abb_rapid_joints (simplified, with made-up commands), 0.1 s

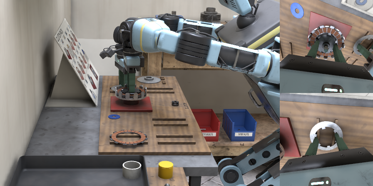R joints 132 24 -93 80 -85 90 -140, 601 -120 813, 0 0 -100, 28 -96 0, 53. L joints 141 15 -97 77 104 -90 65, 582 56 865, 0 1 -100, 7 -100 -1, 45. Torso joints 254. Base. Camera 666 1685 1374, -7 -95 -31, -100 6 3
T_ROB_R: MoveAbsJ [131.9,23.6,-93.4,79.8,-84.8,89.9,-140.3], v10, fine, tool0;
T_ROB_R: g_MoveTo 53.2;
T_ROB_L: MoveAbsJ [140.6,15.1,-97.4,77.4,104.2,-90.0,65.2], v10, fine, tool0;
T_ROB_L: g_MoveTo 45.4;
Set_torso [254.1];
Set_base [0.0,0.0,0.0];

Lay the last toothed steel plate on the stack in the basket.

T_ROB_R: MoveAbsJ [133.5,23.5,-92.4,79.8,-83.6,91.8,-139.6], v100, fine, tool0;
T_ROB_R: g_MoveTo 58.2;
T_ROB_L: MoveAbsJ [142.0,15.1,-96.1,76.4,105.1,-92.1,64.6], v100, fine, tool0;
Set_base [-0.2,-0.1,0.0];
